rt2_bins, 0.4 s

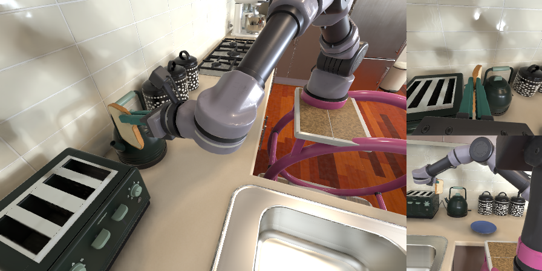R 751 532 318, 95 -13 -28, -16 -98 -8, 4. Camera 461 789 562, 28 -69 -67, -94 -35 -3

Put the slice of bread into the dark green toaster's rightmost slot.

0 168 180 131 118 133 153 235
